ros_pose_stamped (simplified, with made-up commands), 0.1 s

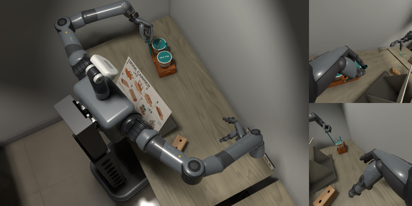R 451 -420 218, -41 59 -70, 83 56 -1, 96, tips 17 -13 122, 29 104 124, 6 107 125, -18 107 121. L 483 239 278, -46 -70 -55, -88 45 16, 0, tips 17 -37 124, 25 -60 126, 6 -44 68, -13 -41 61. Base. Camera -148 -685 1792, 24 35 -90, 77 -64 -4
right_pose: {position: {x: 0.4505, y: -0.4201, z: 0.2179}, orientation: {x: -0.434, y: -0.813, z: -0.178, w: 0.345}}
right_gripper: {position: 0.0960}
right_thumb: {thumb_x: 0.0168, thumb_y: -0.0132, thumb_z: 0.1216}
right_index: {index_x: 0.0289, index_y: 0.1044, index_z: 0.1241}
right_middle: {middle_x: 0.0056, middle_y: 0.1067, middle_z: 0.1246}
right_ring: {ring_x: -0.0180, ring_y: 0.1073, ring_z: 0.1209}
left_pose: {position: {x: 0.4834, y: 0.2388, z: 0.2782}, orientation: {x: 0.490, y: -0.733, z: 0.184, w: 0.435}}
left_gripper: {position: 0.0000}
left_thumb: {thumb_x: 0.0170, thumb_y: -0.0370, thumb_z: 0.1239}
left_index: {index_x: 0.0246, index_y: -0.0596, index_z: 0.1255}
left_middle: {middle_x: 0.0056, middle_y: -0.0440, middle_z: 0.0684}
left_ring: {ring_x: -0.0133, ring_y: -0.0414, ring_z: 0.0609}
base: {forward: 0.0000, left: 0.0000, turn_left: 0.000}

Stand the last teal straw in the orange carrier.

right_thumb: {thumb_x: 0.0169, thumb_y: -0.0133, thumb_z: 0.1216}
right_index: {index_x: 0.0292, index_y: 0.1059, index_z: 0.1231}
right_middle: {middle_x: 0.0056, middle_y: 0.1068, middle_z: 0.1245}
right_ring: {ring_x: -0.0179, ring_y: 0.1072, ring_z: 0.1209}
left_pose: {position: {x: 0.4966, y: 0.2362, z: 0.2782}, orientation: {x: 0.545, y: -0.680, z: 0.200, w: 0.448}}
left_thumb: {thumb_x: 0.0184, thumb_y: -0.0421, thumb_z: 0.1227}
left_index: {index_x: 0.0246, index_y: -0.0540, index_z: 0.1239}
left_middle: {middle_x: 0.0056, middle_y: -0.0440, middle_z: 0.0685}
left_ring: {ring_x: -0.0133, ring_y: -0.0413, ring_z: 0.0610}
